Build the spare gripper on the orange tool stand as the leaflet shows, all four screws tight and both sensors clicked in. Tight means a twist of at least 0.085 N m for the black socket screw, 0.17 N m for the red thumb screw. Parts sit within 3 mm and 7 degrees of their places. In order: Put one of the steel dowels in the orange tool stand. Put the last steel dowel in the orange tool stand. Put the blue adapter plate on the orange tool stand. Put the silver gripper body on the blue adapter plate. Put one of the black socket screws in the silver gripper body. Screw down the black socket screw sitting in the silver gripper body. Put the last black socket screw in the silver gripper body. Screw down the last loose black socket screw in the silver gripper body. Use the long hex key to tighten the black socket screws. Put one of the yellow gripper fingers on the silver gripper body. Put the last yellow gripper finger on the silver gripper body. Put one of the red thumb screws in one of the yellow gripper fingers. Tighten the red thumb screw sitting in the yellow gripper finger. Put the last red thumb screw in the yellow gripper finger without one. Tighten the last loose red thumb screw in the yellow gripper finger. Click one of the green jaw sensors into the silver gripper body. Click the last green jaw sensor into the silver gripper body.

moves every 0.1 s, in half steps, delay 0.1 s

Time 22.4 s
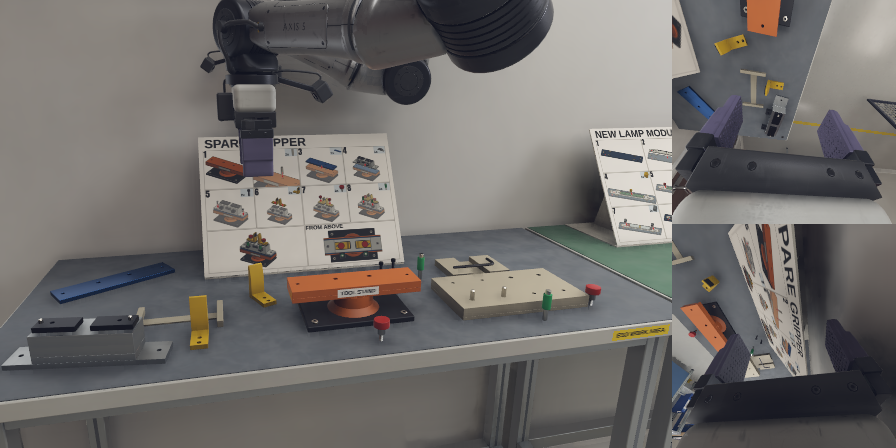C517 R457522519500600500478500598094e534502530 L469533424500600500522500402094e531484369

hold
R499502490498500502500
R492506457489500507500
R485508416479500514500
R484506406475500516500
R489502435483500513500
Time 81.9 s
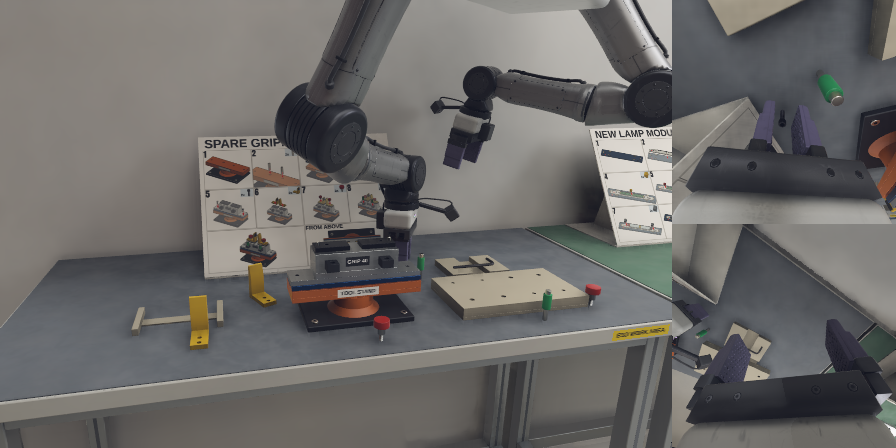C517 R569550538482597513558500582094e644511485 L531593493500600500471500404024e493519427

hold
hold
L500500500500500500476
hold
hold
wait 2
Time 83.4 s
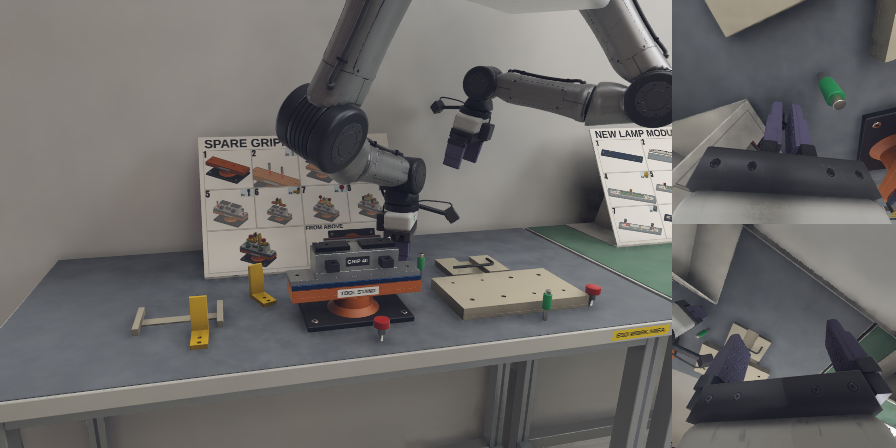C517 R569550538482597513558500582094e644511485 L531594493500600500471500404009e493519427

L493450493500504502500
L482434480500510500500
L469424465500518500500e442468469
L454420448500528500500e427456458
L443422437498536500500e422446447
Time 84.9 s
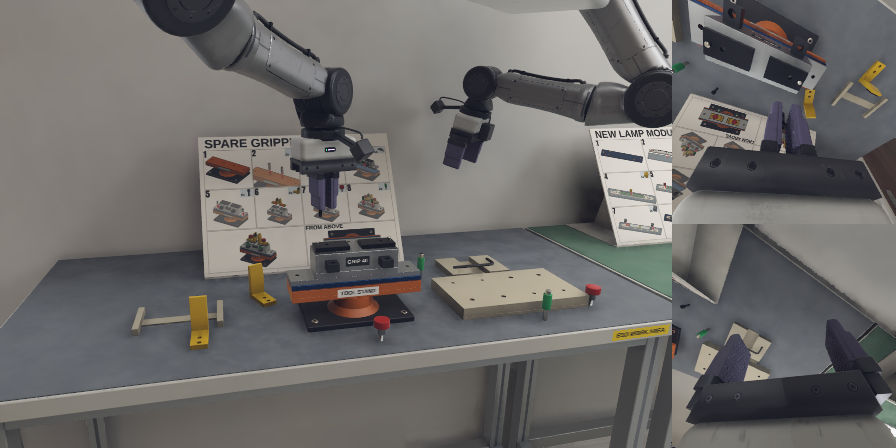C517 R569550538482597513558500582094e644511485 L491554448500600500408500461009e458474380

L469566465500520502500
L483570483500510502500
L495562492500504500500
L498546498500502500500
L500526500
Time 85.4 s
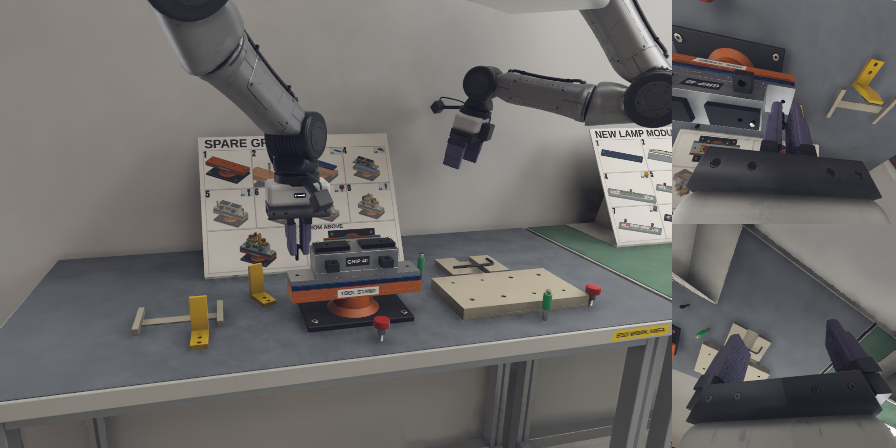C517 R569550538482597513558500582094e644511485 L483570438500600500403500477009e460474378

L500512502
L500504500
hold
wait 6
L500502500
L500506500
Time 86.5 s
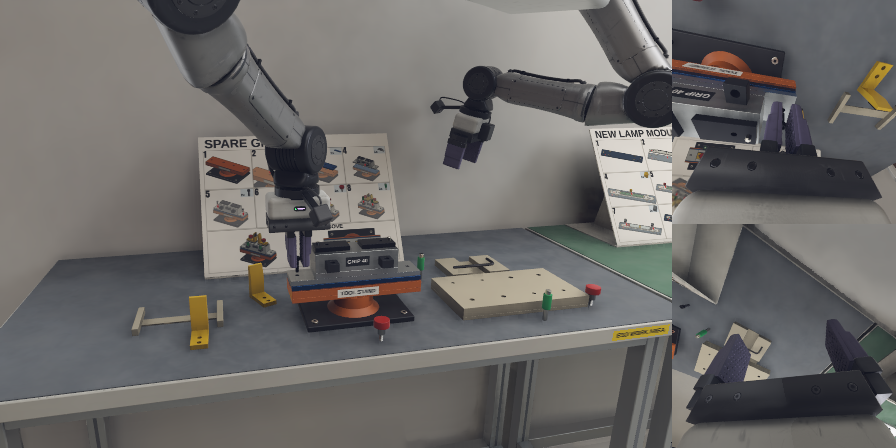C517 R569550538482597513558500582094e644511485 L483574438500600500403500477009e460476379

L500508500
L500506500
L500508500
L500512500
L502514500
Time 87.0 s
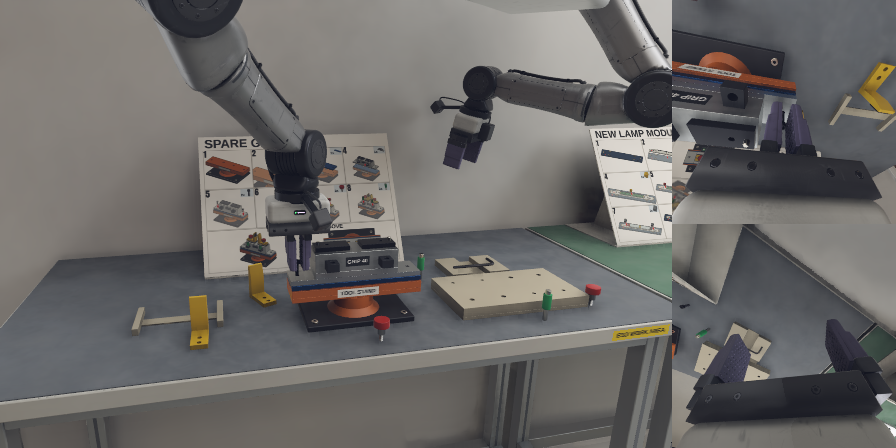C517 R569550538482597513558500582094e644511485 L483576438500600500403500477009e460477380

L502516500
L500514500
L500510500
L500506500
hold
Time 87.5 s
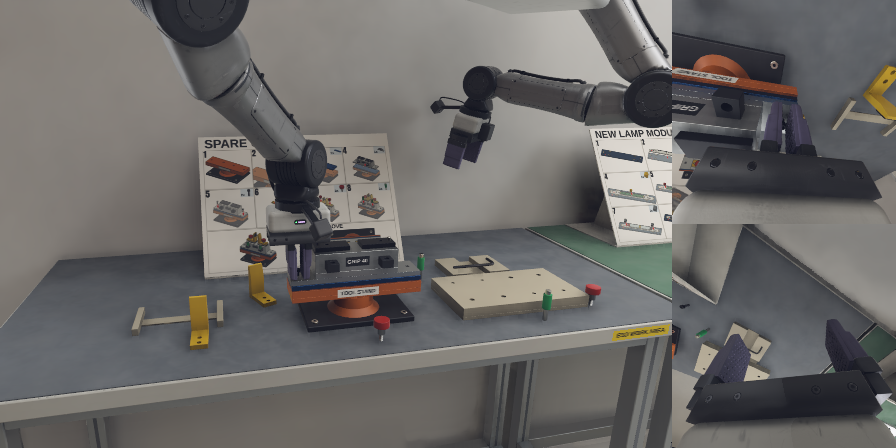C517 R569550538482597513558500582094e644511485 L483579438500600500403500477009e461479381

L500502500
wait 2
L496502500500544500500
L490502501500586500500e476482526
L488502503498604500500e469478536
L490502505498606500500e471478538
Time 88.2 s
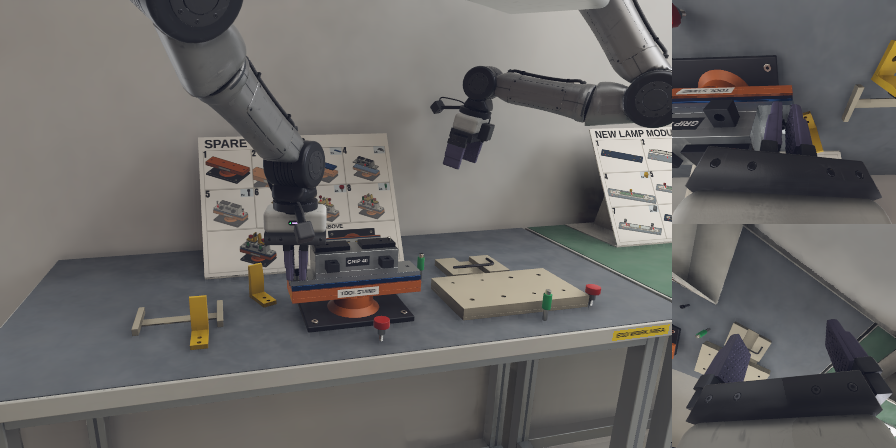C517 R569550538482597513558500582094e644511485 L482579438500600500400500508009e459477383

L489502507500606500500e473480540
L491502509500604500500e482486529
L493502509500604500500e493498513
L495502512500604500500e497500508
L497502512500604500500e499504506
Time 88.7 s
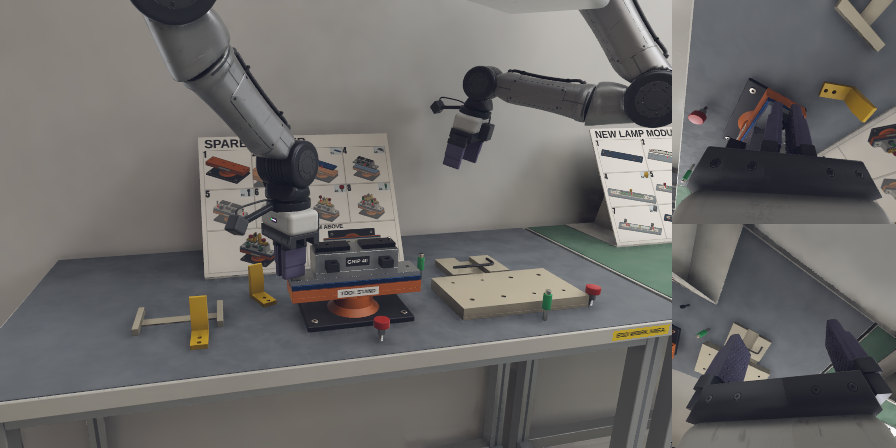C517 R569550538482597513558500582094e644511485 L479579440500600500450500587009e453473391

L499502512500604500500e497502510
L501502512500604500500e495502514
L503502510500604500500e497502512
L505502510502606500500e501504506
L507502509500606500500e501506506
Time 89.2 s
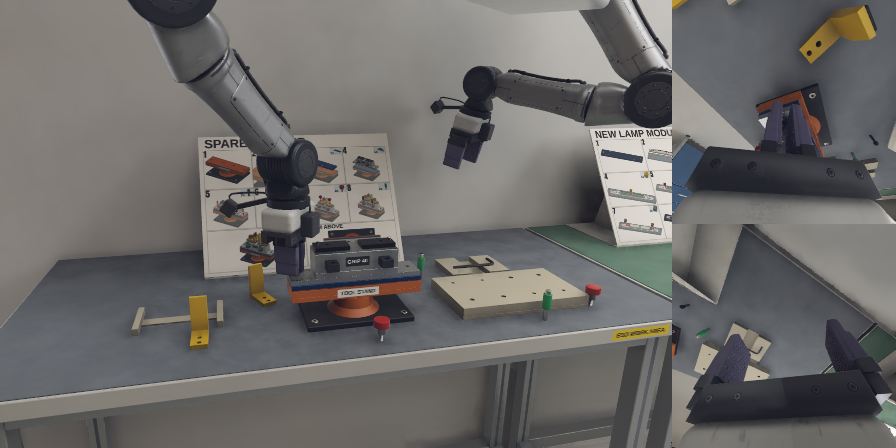C517 R569550538482597513558500582094e644511485 L479579443500600499543501590009e452474394

L509502507500604500500e502508504
L510502505500598498515e497502510
L506500502500566498507e497498510
L502500502500522500500
L496500500502458500500
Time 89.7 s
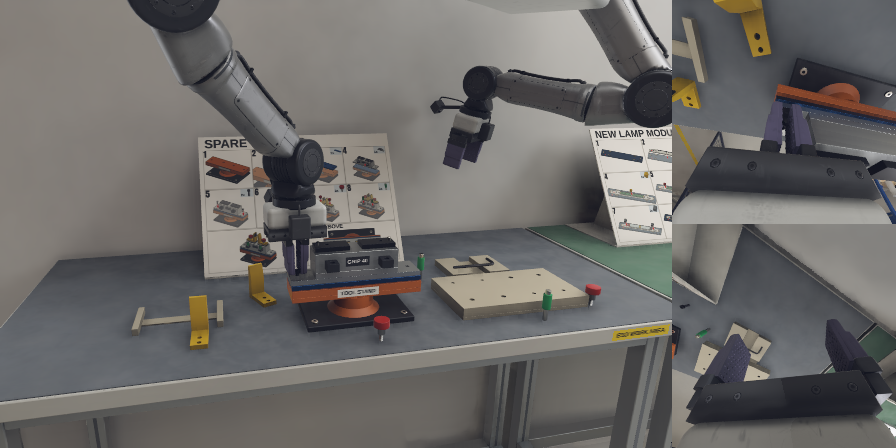C517 R569550538482597513558500582094e644511485 L481579445500600499596500526009e452475396

L490500495502408500500
L489500489500384500500
L491500489500380500500
L495500490500380500500
L497500488500382500500
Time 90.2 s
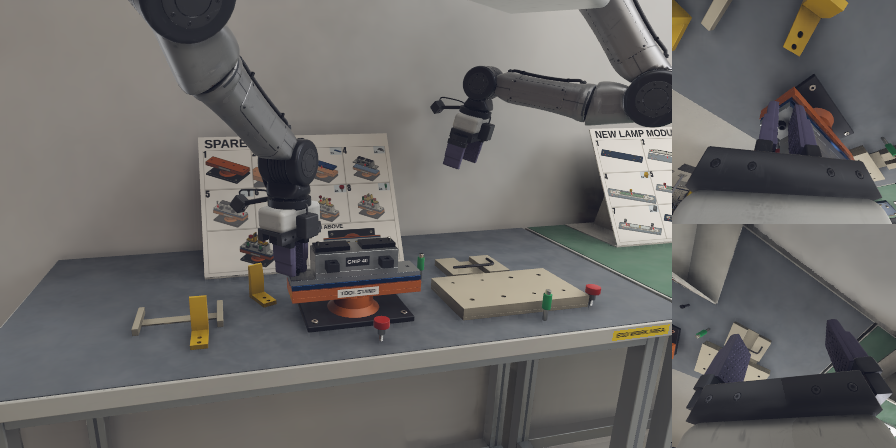C517 R569550538482597513558500582094e644511485 L479579443500600500551500586016e458478387

L499500486500380500500
L501500486500380500500e525512470
L505500488500382500500e522512474
L507500491500382502500
L511500491500380502500
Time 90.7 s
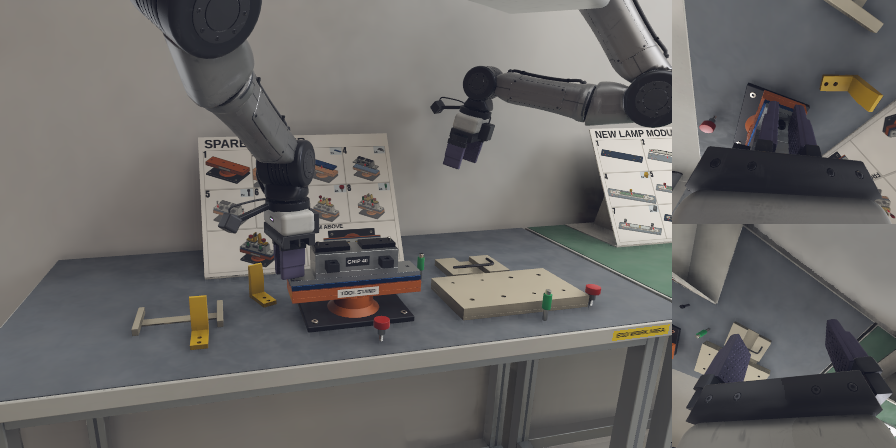C517 R569550538482597513558500582094e644511485 L479579440501600500447500585016e465482378

L513500493500380500500
L514500497500380500500
L512500499500388500484
L510500501500428500500
L502500500500476500500
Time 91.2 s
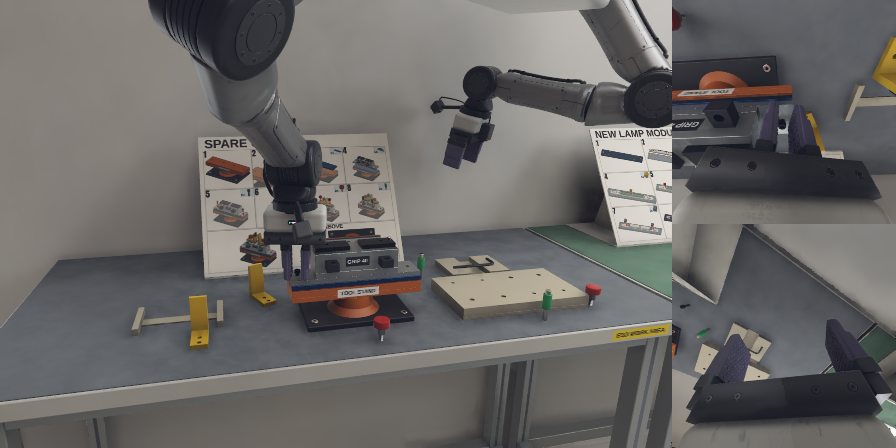C517 R569550538482597513558500582094e644511485 L482579439500600500400500491016e473487372

L494500499500540500500
L488500499500592500500e470480518
L488500503500616500500
L488500505500620500500
L489500507500620500500
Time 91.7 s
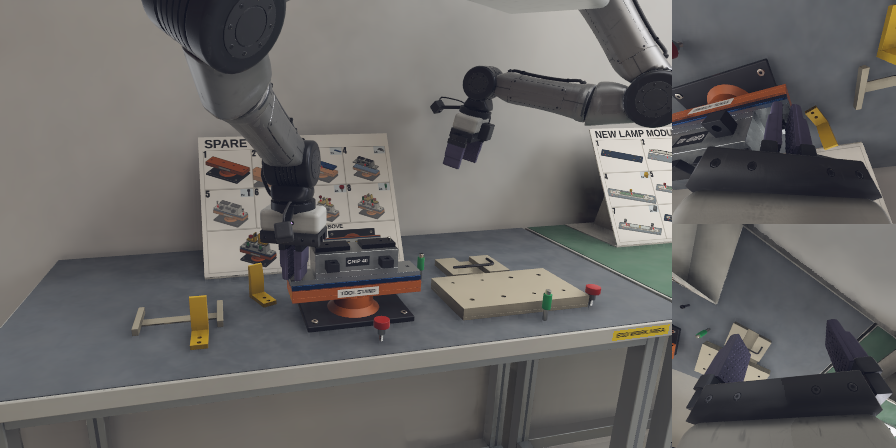C517 R569550538482597513558500582094e644511485 L481579439500600500406500534009e469485374

L491500509500620500500
L493500511500618500500
L495500514500618500500e469484536
L499500514500620500500
L501500514500620500500
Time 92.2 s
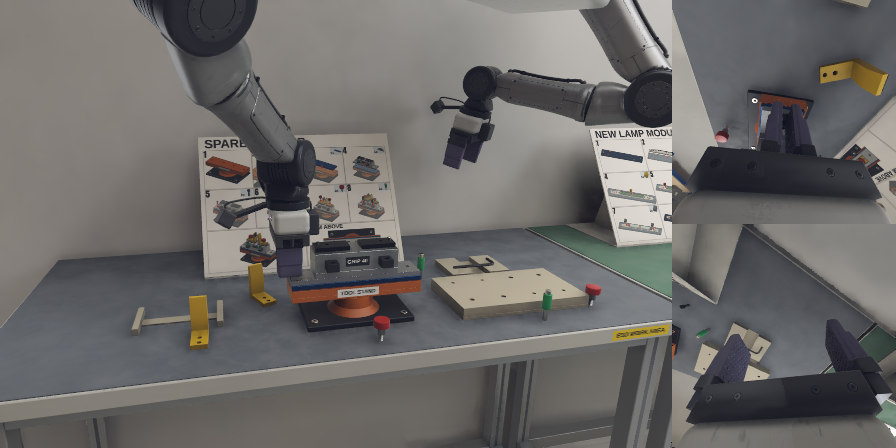C517 R569550538482597513558500582094e644511485 L479579441500600500488500599009e462480381

L505500512500620500500
L507500513500618500500
L509500511500620498500
L509500507500612498514
L508500505500574500507
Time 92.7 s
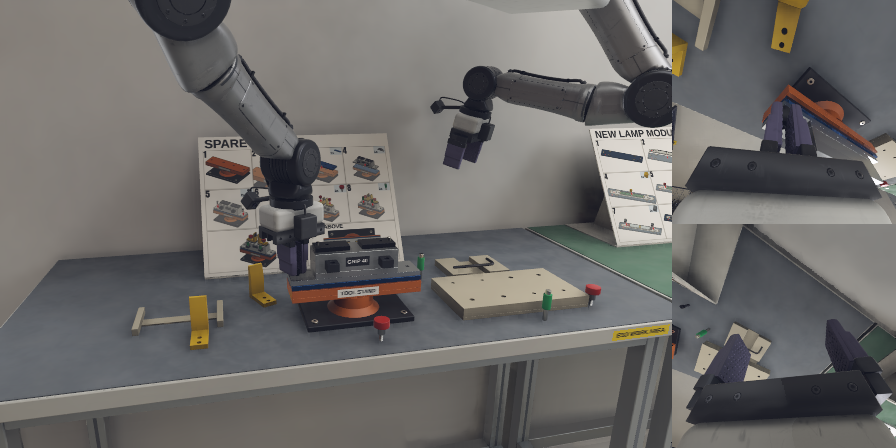C517 R569550538482597513558500582094e644511485 L480579444500600500584500555009e455476392

L502500502500524500500
L496500498500460500500
L491500493500408500500
L491502489500384500500e524516458
L491500491500378500500e523514460
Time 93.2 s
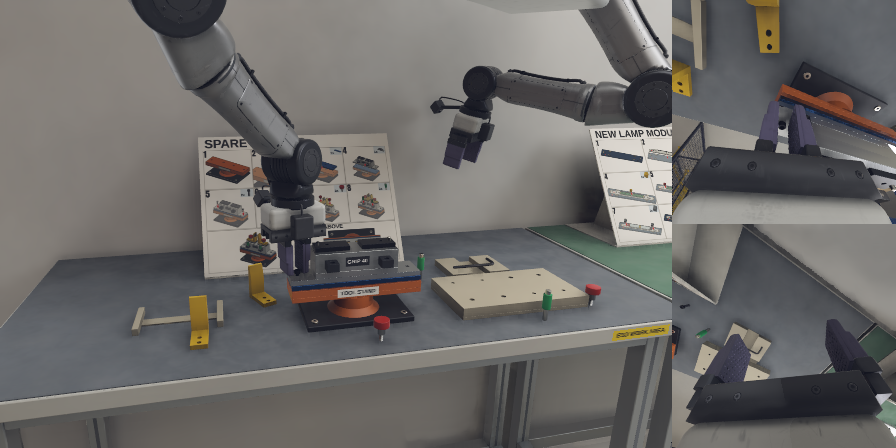C517 R569550538482597513558500582094e644511485 L480579444500600500584500554016e455477392

L493500489500380500500e525514462
L497500486500382502500
L499500486500382502500
L503500488500380500500
L505500488500380500500
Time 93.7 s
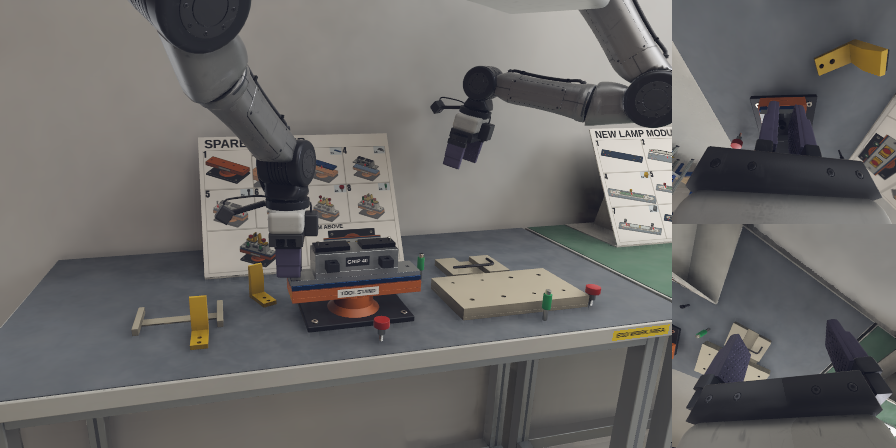C517 R569550538482597513558500582094e644511485 L479579441500600500488500599016e462481381

L507500489500380502500
L511500491500382502500
L513502493500382500500
L512500497500380500500e526516482
L512500499500388500500e523514486
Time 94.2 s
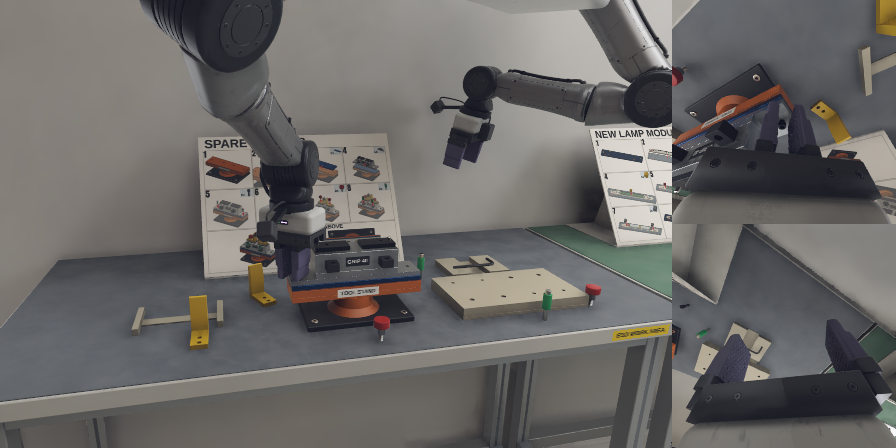C517 R569550538482597513558500582094e644511485 L481580439500600500406500534016e470485374

L508500501500430500500
hold
hold
hold
L500500500500496500484
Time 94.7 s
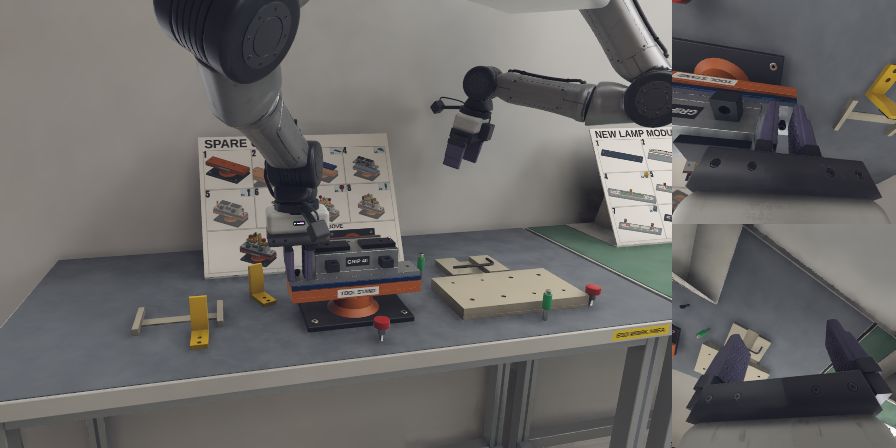C517 R569550538482597513558500582094e644511485 L483580438501600500402500480016e474487372

L500500500500500500500
L496500502500544500500
L490500501502592500500
L488500503502616500500
L487500507500620500500
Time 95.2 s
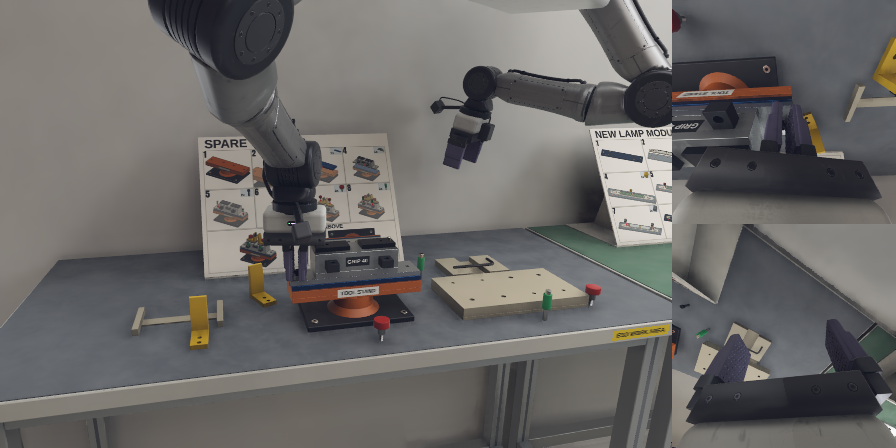C517 R569550538482597513558500582094e644511485 L482580438500600500401500512009e471486373

L489500509500618500500
L491500511500618500500e467482529
L493500513500620500500
L497500514502620500500
L501500514502618500500
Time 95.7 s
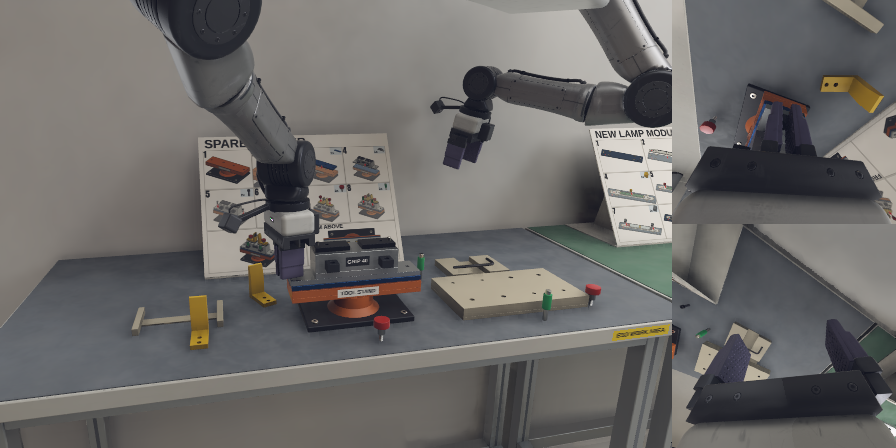C517 R569550538482597513558500582094e644511485 L479580441500600499467501594008e463481380

L503500514500618500500
L505500512500620500500
L509500513500620498500e470482544
L511500509500620498500e470480548
L511500507500610500514
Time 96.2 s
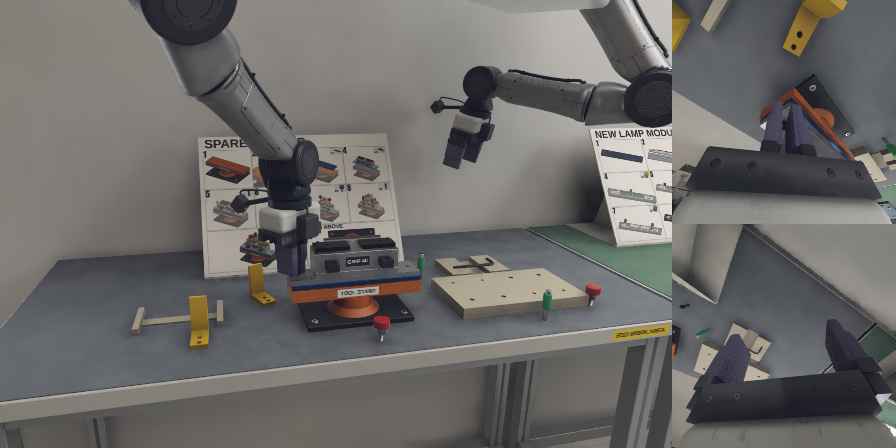C517 R569550538482597513558500582094e644511485 L480580444500600500570500571008e456478390

L508500503500572500507
L502498500500524498500
L496498498500460498500
L490500495500408500500
L489502491500384500500
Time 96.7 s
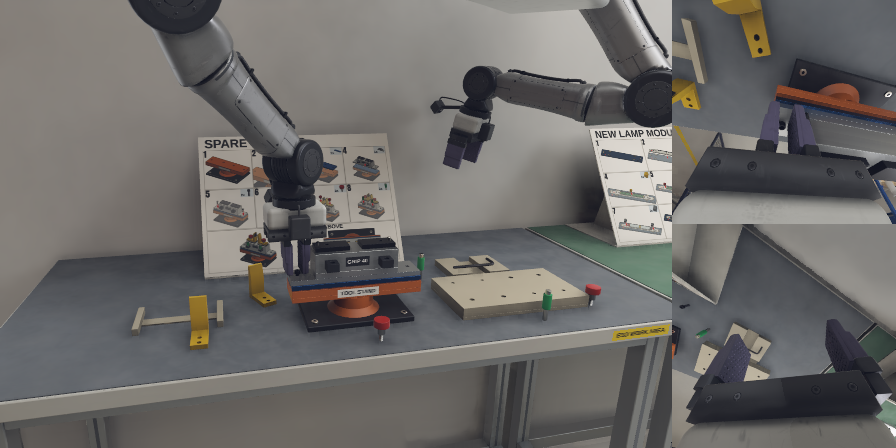C517 R569550538482597513558500582094e644511485 L481579445500600500593500537015e453475394

L491500489500380500500
L493500487500380502500
L497500486500380502500
L501500488500380500500
L501500486500380500500
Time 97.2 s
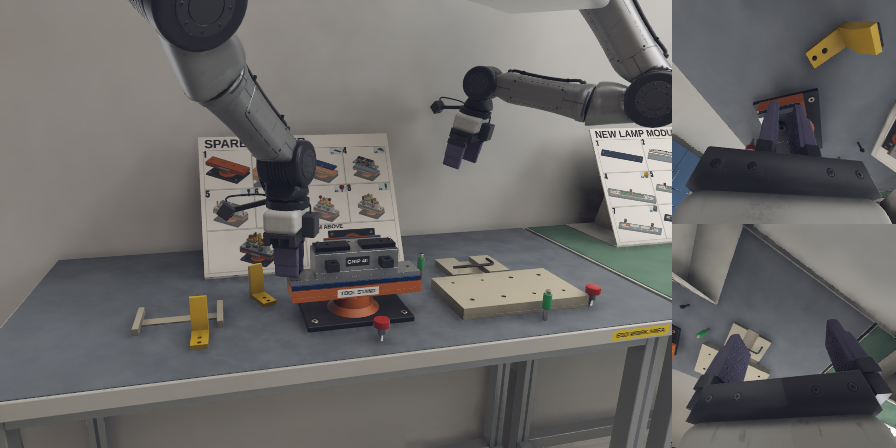C517 R569550538482597513558500582094e644511485 L479580442500600500510500600015e461480383

L505500488500380500500e524512472
L509500489500382500500e524512476
L509500493500382502500e526514476
L511500493500380502500
L514500495500380500500
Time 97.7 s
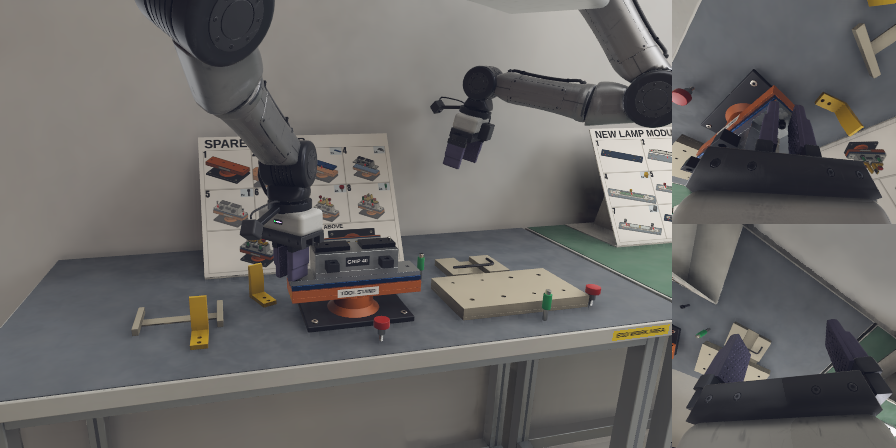C517 R569550538482597513558500582094e644511485 L480580439500600500415500553015e468484375

L514500499500388500485
L508500501500426500500
L502500500500476500500
L494500499500540500500
L490500501500592500500
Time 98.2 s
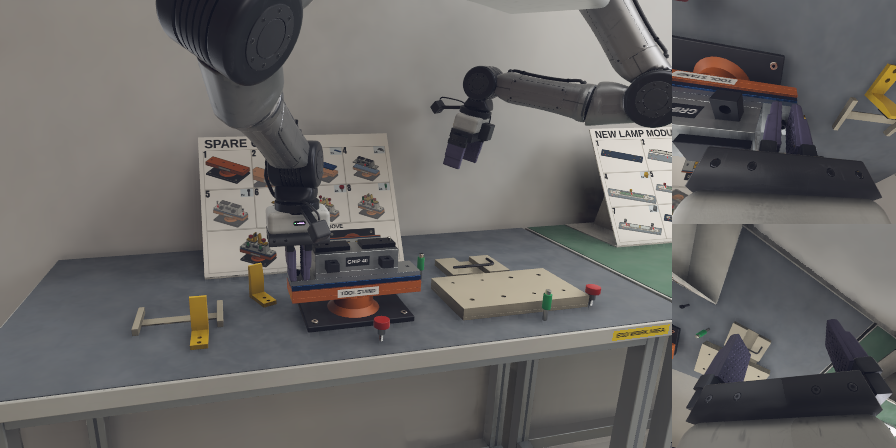C517 R569550538482597513558500582094e644511485 L483580438500600500402500480009e474488371

L488500503500616500500
L488502505500620500500e466480525
L489502509500620500500
L491502511500620500500
L493502511500618500500
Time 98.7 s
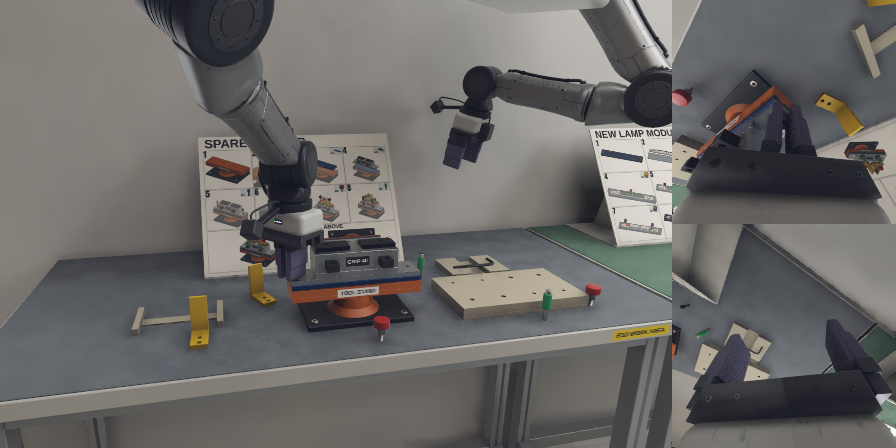C517 R569550538482597513558500582094e644511485 L480580439500600500429500571008e466483377

L497500514500618500500
L499500514500620500500
L501502514500620500500e469484539
L505502512500618498500
L507500513500618500500
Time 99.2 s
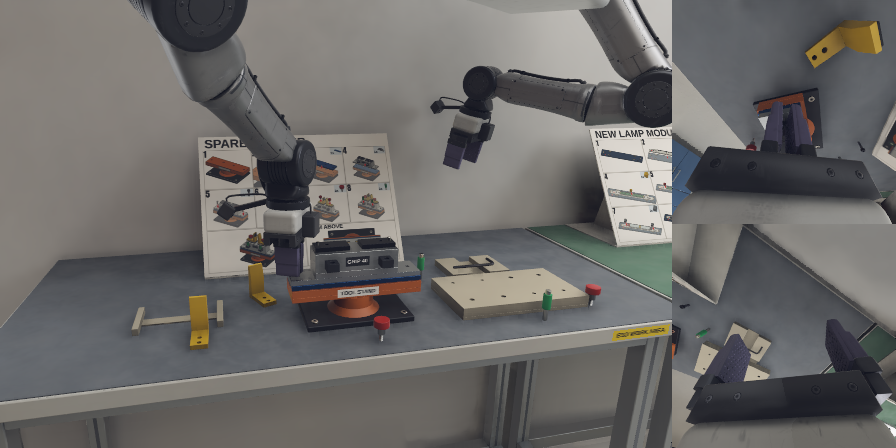C517 R569550538482597513558500582094e644511485 L479580443500600500532500595008e459479385

L509500511502620500500
L511500507502612500515
L508500505500574498507
L502500502500524498500
L496500498500460500500
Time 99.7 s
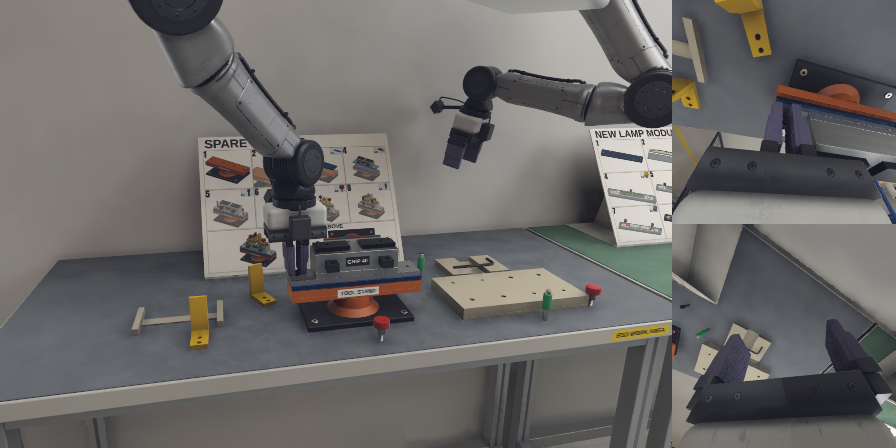C517 R569550538482597513558500582094e644511485 L481580445500600500596500527011e453475395

L491500493500408500500
L491502491500384500500
L491500489500378500500
L493500487500380500500
L495500486500382500500
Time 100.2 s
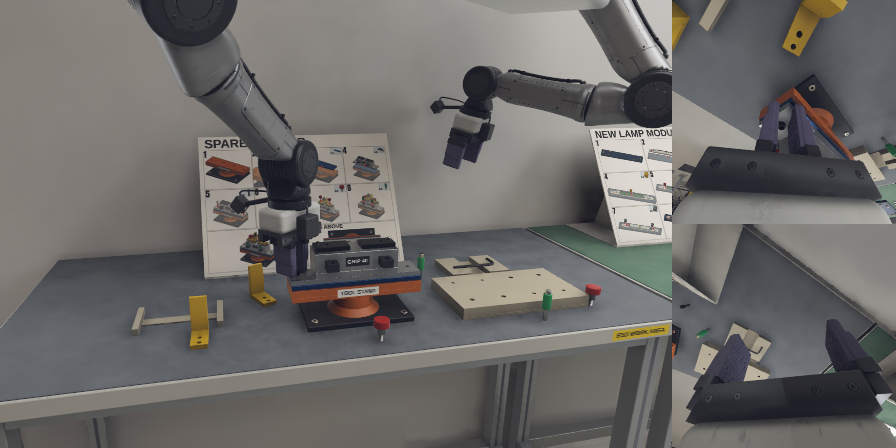C517 R569550538482597513558500582094e644511485 L479580444500600500551500586015e458479387

L499500488500380502500e525512470
L503500488500380502500
L507500489500380500500
L509500487500382500500
L509500491500382500500
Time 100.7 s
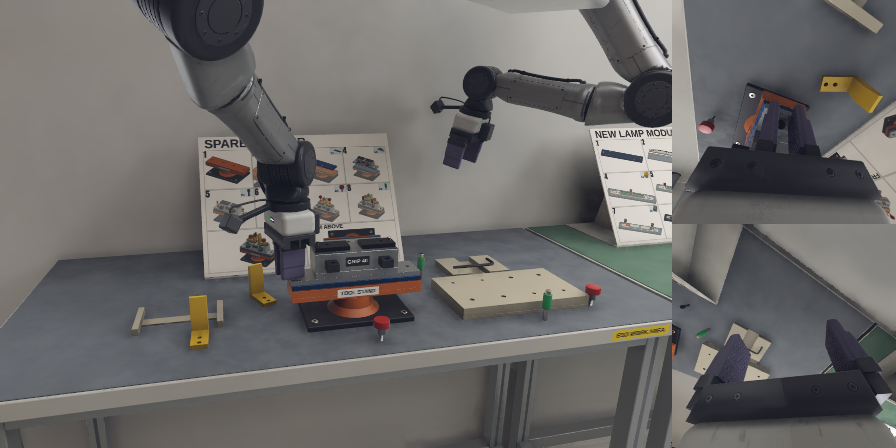C517 R569550538482597513558500582094e644511485 L479580440500600500446500584015e465482378

L510502495500380500500
L512502497500380500500
L514500499500390500500e525516486
L508500499500430500500
L502500500
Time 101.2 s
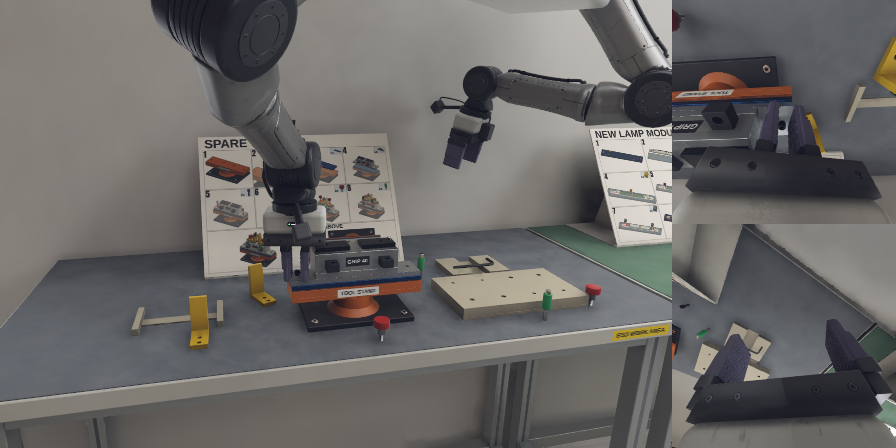C517 R569550538482597513558500582094e644511485 L482580438500600500400500492015e473487372

hold
hold
L502500500500496500485
L500500500500500500500
L496500500500544500500
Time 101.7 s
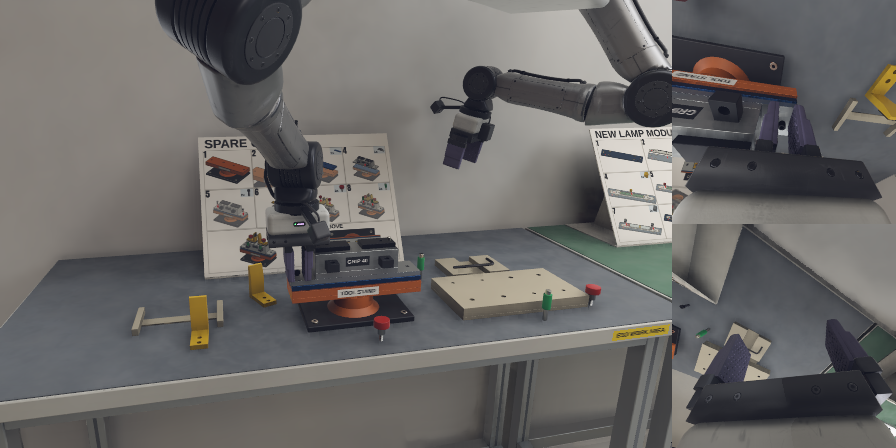C517 R569550538482597513558500582094e644511485 L483580438500600500402500479015e474488371

L488500501500592500500
L488500503500616500500
L487500507500620500500
L489498509500620500500
L491498511500620500500
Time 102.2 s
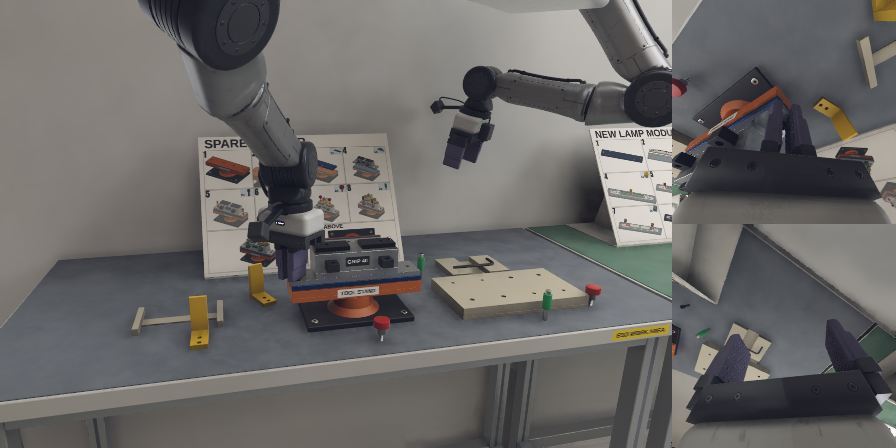C517 R569550538482597513558500582094e644511485 L480580439500600500422501562008e469484375

L493498513500620500500e467482531
L497498514502620500500e467482533
L501498514502618500500e469482534
L503498514500618498500e473486536
L505498512500618498500e473484538
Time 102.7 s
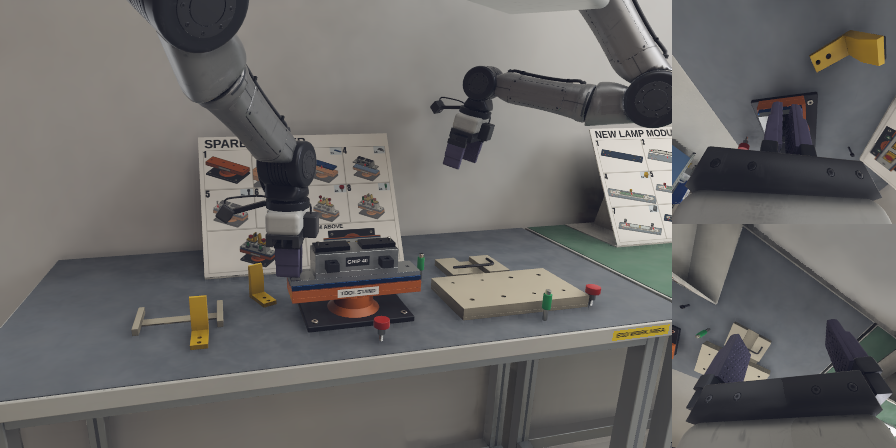C517 R569550538482597513558500582094e644511485 L479580442500600500521500598008e460480383

L509498513500620500500
L511498509500620500500
L511498507500612498515
L508498503500572498507
L502498500500524500500
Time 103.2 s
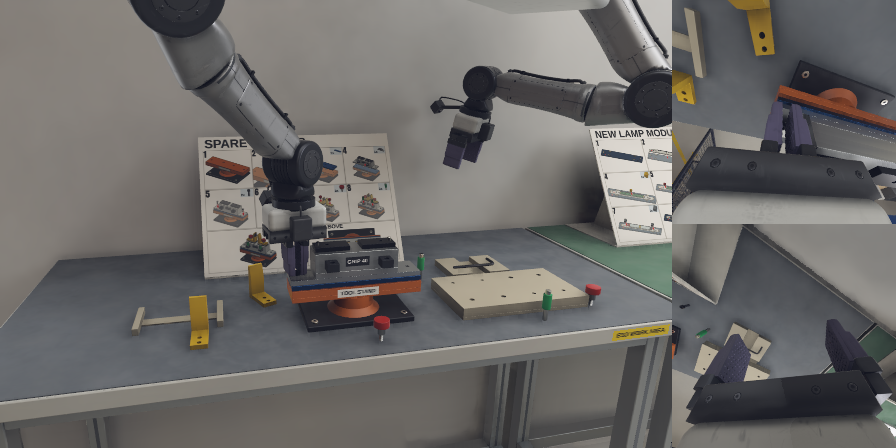C517 R569550538482597513558500582094e644511485 L481580445500600500595500530008e453476394

L496498498500460500500
L490500495500408500500
L491502491500384500500
L491500489500380500500
L493500487500380500500
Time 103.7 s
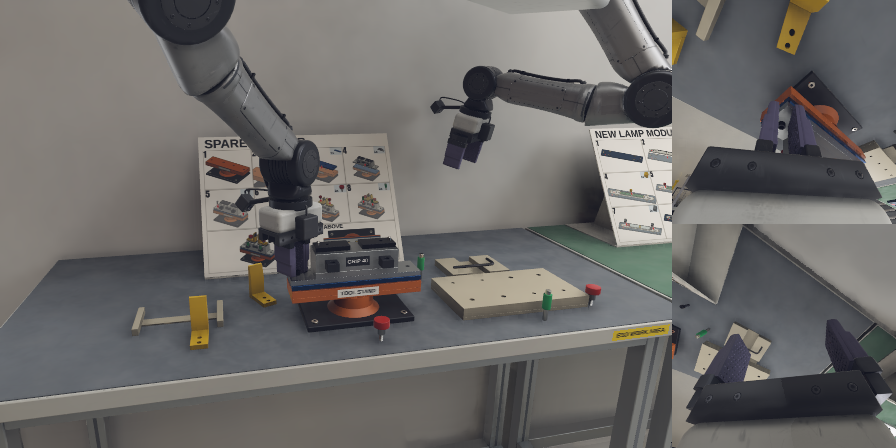C517 R569550538482597513558500582094e644511485 L479580444500600500561500579015e456478389

L495500486500380500500
L499500486500382500500
L503500488500382500500
L505500488500380502500e524512474
L507500489500380502500
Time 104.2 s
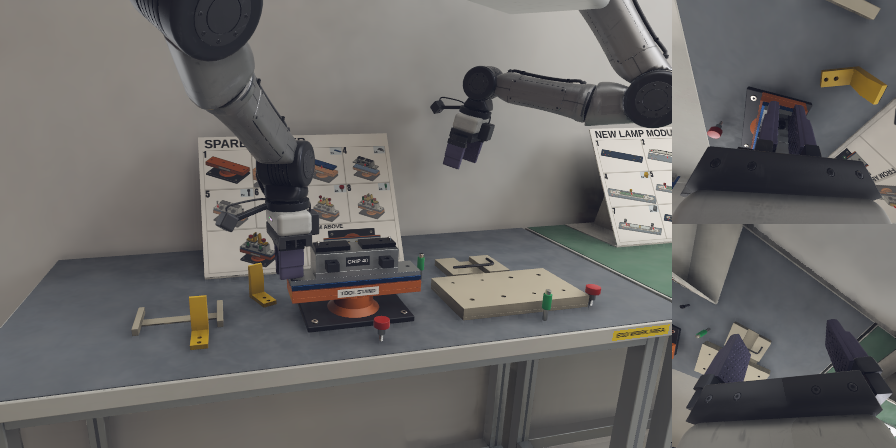C517 R569550538482597513558500582094e644511485 L479580440501600500456500590015e464482379

L509500491500380500500
L513502493500382500500
L514500497500380500500
L514500499500388500485
L508500501500426500500
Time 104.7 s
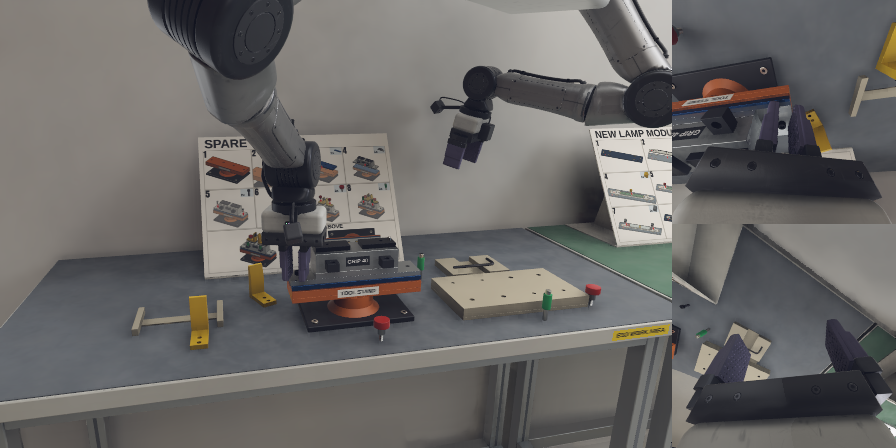C517 R569550538482597513558500582094e644511485 L482580438500600500400500501015e472486372

L502500500500476500500
L494500501500540500500
L490500501500592500500e471482516
L488500503500616500500e464478521
L488500505500620500500e468480523
